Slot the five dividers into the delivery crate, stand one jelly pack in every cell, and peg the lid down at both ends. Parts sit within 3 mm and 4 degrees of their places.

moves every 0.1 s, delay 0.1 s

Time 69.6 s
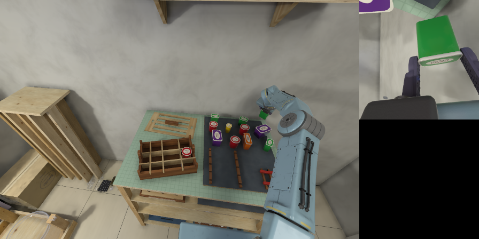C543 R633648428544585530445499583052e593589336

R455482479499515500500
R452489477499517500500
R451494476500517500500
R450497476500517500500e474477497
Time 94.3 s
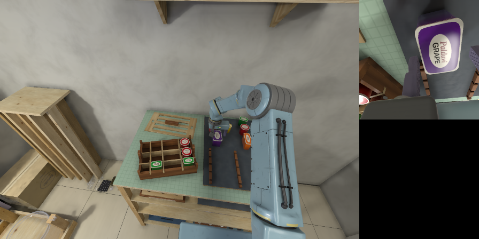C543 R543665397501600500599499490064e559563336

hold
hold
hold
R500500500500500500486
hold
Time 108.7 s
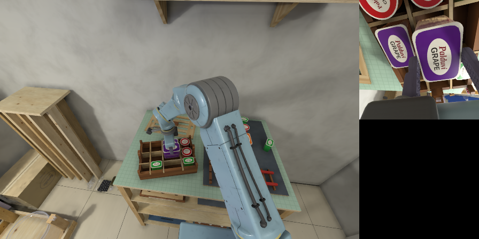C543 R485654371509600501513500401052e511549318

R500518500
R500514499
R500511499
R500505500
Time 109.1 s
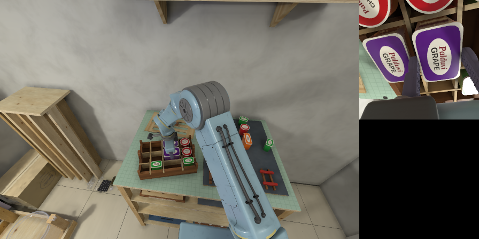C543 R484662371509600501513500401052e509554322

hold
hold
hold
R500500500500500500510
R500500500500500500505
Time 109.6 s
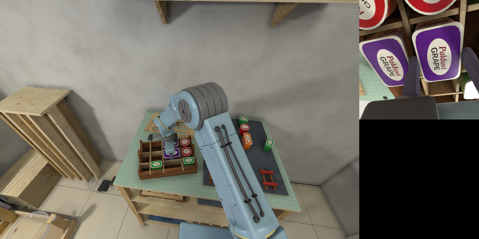C543 R485664371509600501513500401052e509555322

hold
hold
hold
R500498500
R500490500
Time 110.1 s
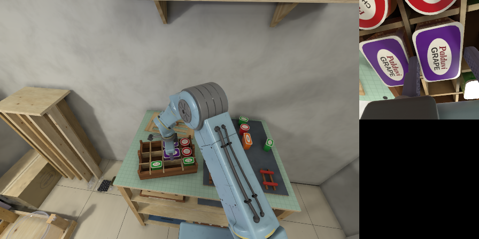C543 R485664371509600501513500401058e509555322

R500477500
R508470501500498500500
R522469504500493501500
R536477506499487501500
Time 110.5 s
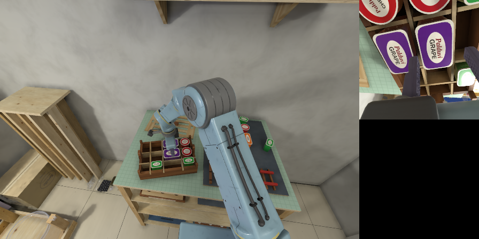C543 R487654371509600501516500401058e511550319

R545489506499484501500
R548499507499482501500
R550502507499482501500e538496507
R550503507499482501500
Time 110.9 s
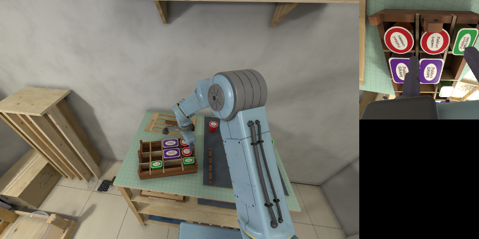C543 R506650374507600502539499408058e525544318

R551503507499482501500
R550503507499482501500
R549503507499482501500
R550504507499482501500
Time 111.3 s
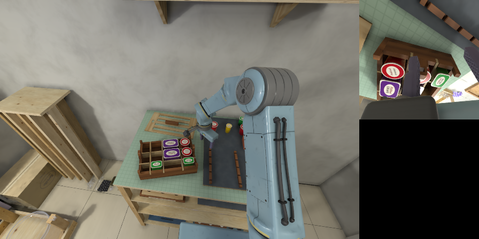C543 R528651377505600502563499422058e541544321

R549504507499482501500
R551504507499482501500
R550504506499482501500
R550503507500482501500
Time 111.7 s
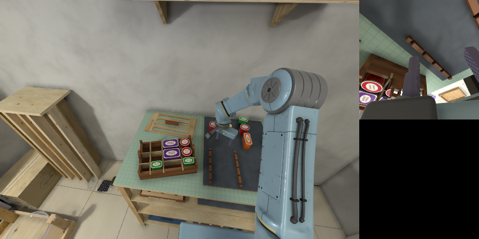C543 R550653380503600501582498442058e557546322

R550503507500482501500e538510498
R550504507499482501500e538512498
R550504507499482501500e536513498
R546503506500484500500e532513498
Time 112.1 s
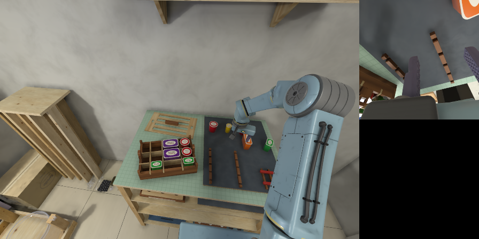C543 R572654383501600500594499467058e573550321

R539503505500486500500
R528502504500490501500
R518501502500494500500
R509500501500497500500
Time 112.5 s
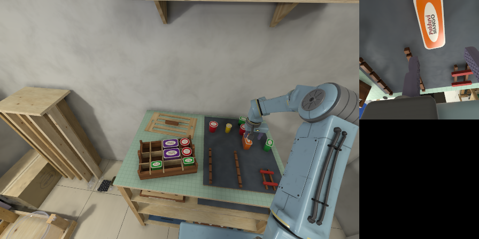C543 R587656385500600500599500485058e585555320

R503500501
hold
hold
hold
R499507508500500499488
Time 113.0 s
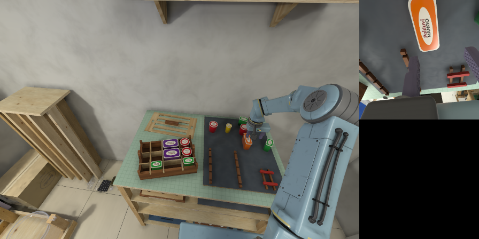C543 R588656385500600500599500486058e587556320

R498515516
R499521516
R501521510
R502518505
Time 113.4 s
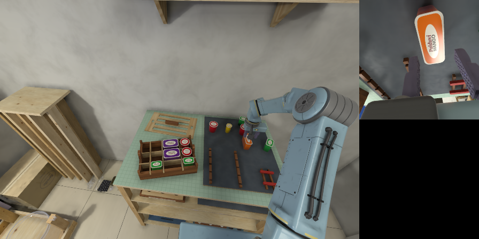C543 R588661390500600500599500486046e586561325

R502513502
R502507500
hold
hold
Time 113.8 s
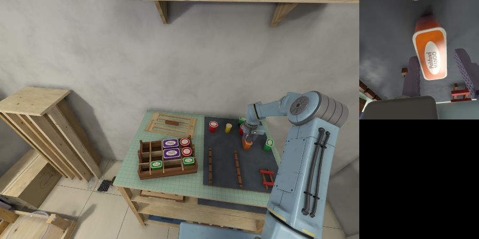C543 R589667391500600500599500486046e587566328

hold
R500500499500500500486
hold
hold
hold
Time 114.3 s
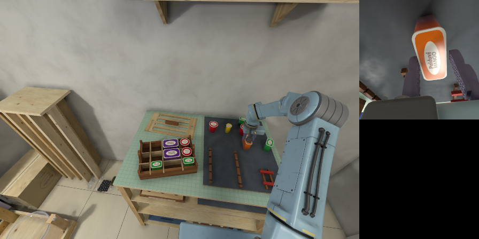C543 R589667391501600500599499486035e587565328

R500492500
R500477501500500500496
R491466498500504500500
R475465491500509500500
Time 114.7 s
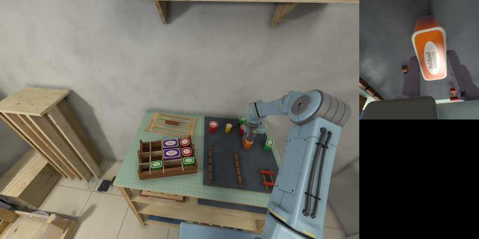C543 R589663391501600500599499486034e586563326

R460471486500514500500
R453479483500517500500
R449487482499518500500e471478491
R448490481499519500500
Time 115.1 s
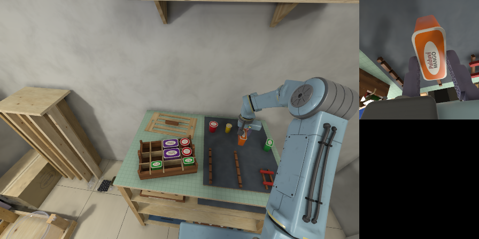C543 R574650386501600501595500468034e576551321

R449490481500519500500
R449490481500519500500
R448490482499518500500
R448490482499518501500
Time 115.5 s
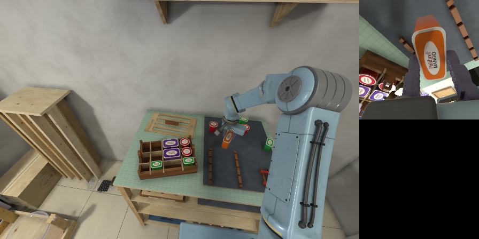C543 R552646378501600500582500442034e562542317

R448490481500519501500
R449491481500519500500
R448490481500519500500
R448490482500519500500
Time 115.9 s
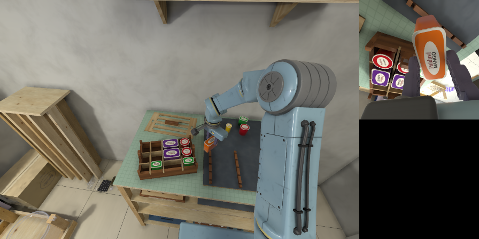C543 R529642370500600500562500422034e547537312

R449490481499519500500e473494490
R449491481499518500500
R448493481500518500500
R448497482500519500500
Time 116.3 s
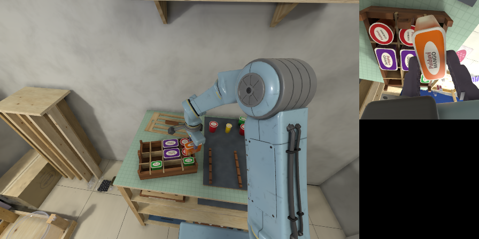C543 R507638362500600500537499407034e534534307

R456507485500516500500
R470520489500511501500
R484524494500506501500
R494519497
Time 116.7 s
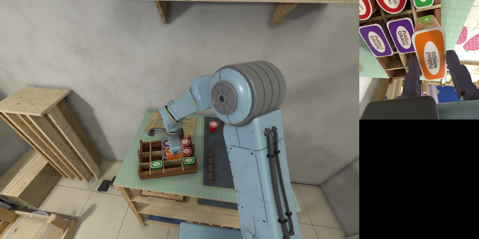C543 R488641355500600500515500401034e522536307

R499511499
hold
hold
hold
